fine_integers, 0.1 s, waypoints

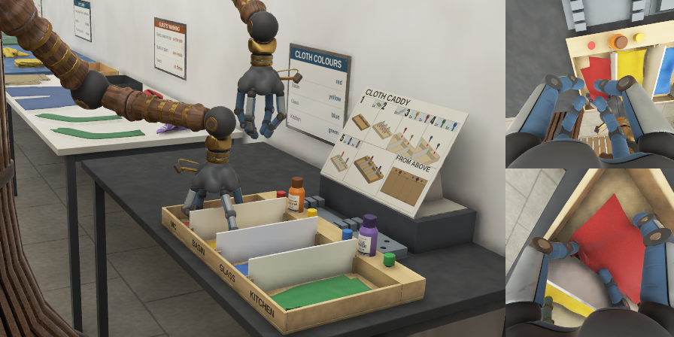R 615 -134 851, -4 -2 -100, 88 46 -5, 64, tips 0 -42 179, 110 0 179, 0 42 179, -140 0 161. L 726 18 1081, 0 0 -100, 92 -39 0, 30, tips 0 25 179, 28 0 179, 0 -25 178, -28 0 179. Base. Camera 757 -1816 1521, -2 96 -29, 100 3 3
61543,-13416,85065,-16097,-26644,615,6414,0,-4189,17896,10956,-31,17881,18,4185,17878,-13979,-2,16062,72578,1848,108085,26143,17327,5,2960,0,2462,17910,2785,37,17882,-12,-2457,17847,-2784,-29,17891,0,0,0

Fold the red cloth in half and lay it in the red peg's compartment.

61548,-13411,84976,-16242,-26557,671,6458,0,-4185,17908,10923,-32,17900,16,4222,17890,-13976,-2,16104,72577,1847,108088,26127,17307,-40,2914,0,2471,17911,2816,34,17857,-29,-2394,17873,-2750,-30,17877,43,-79,-5
